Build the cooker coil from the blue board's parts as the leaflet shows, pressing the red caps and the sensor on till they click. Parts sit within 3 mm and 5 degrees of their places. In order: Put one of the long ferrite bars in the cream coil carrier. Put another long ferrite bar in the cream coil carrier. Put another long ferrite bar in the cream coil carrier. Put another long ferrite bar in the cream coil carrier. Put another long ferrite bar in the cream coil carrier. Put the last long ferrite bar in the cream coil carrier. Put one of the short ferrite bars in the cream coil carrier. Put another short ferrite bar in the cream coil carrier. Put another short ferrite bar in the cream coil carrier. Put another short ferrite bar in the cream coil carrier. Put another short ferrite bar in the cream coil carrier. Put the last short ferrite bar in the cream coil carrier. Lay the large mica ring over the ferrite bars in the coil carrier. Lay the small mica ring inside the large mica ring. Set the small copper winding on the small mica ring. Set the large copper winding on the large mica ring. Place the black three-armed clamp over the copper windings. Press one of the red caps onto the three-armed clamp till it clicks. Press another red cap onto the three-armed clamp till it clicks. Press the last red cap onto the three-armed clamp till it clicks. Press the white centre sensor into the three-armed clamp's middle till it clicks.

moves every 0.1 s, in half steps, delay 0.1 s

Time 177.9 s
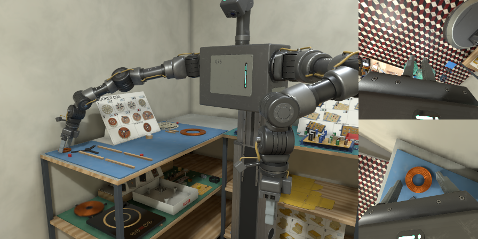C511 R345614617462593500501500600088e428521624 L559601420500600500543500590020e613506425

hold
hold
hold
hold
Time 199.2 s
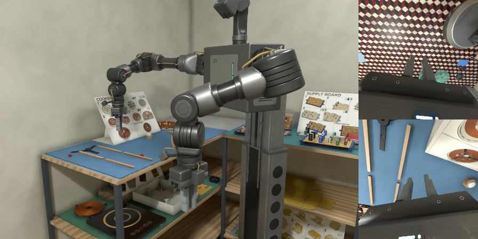C511 R416590624500600500505500600030e448499670 L511601434500600500569500572020e564506422

R500502504 B500500526
R500502504 L497500502 B500500514
R501502506 L495500503
R500500504
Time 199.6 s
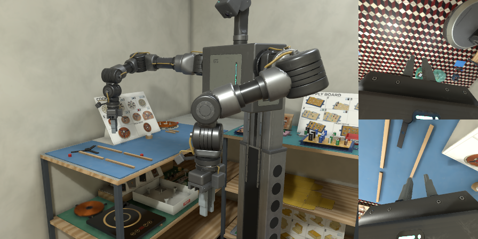C511 R414590616500600500500500600030e444499664 L518601431500600500565500576020e572506421

hold
hold
hold
R477506497500510500500
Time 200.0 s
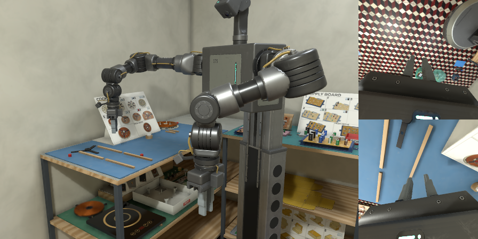C511 R414590617500600500500500600030e444499664 L517601431500600500565500576020e571506422

R451516495500524500500
R417530491500546500500
R395538488500564500500
R394540486501566502500
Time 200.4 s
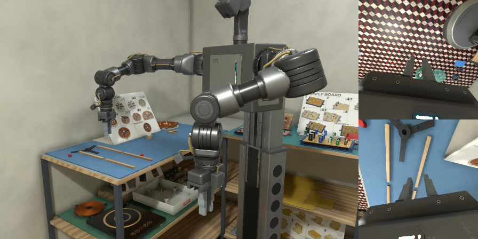C511 R402594616501600500523500597030e441501658 L517601431500600500565500576020e571506421

R408538487501558502500e482530398
R426540491501546502500
R449544494499530503500
R474544498499516503500
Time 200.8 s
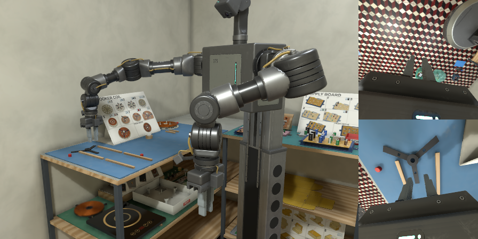C511 R384604613501600500559500581030e437511633 L517601431500600500565500576020e571506422

R489530501
R496514500
hold
hold
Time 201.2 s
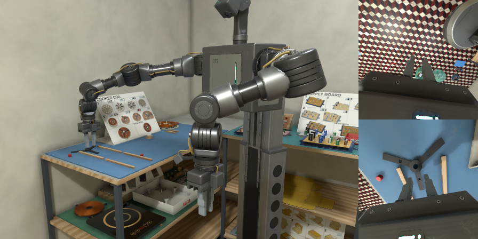C511 R382608613500600500561500579030e437515630 L517601431500600500565500576020e571506422

hold
hold
hold
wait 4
R501512497
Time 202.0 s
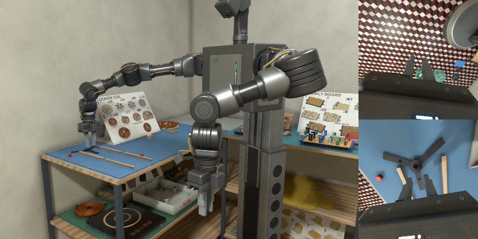C511 R382608613500600500561500579030e437515630 L517601431500600500565500576020e571506422

R503524496
R503528498
R502524499
R500520500
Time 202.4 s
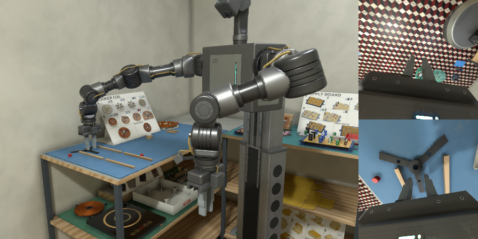C511 R383613613500600500561500579030e438518628 L517601431500600500565500576020e571506422

R500516500
R500510500
R500506500500500500480
hold
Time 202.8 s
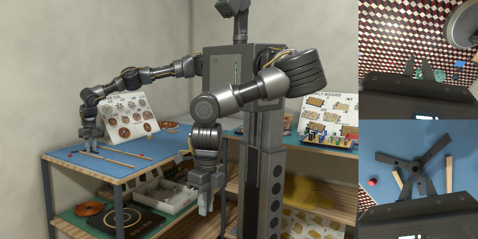C511 R383615613500600500561500579030e438520627 L517601431500600500565500576020e571506422

hold
hold
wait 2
R500496500500500500494
R500480500500500500504
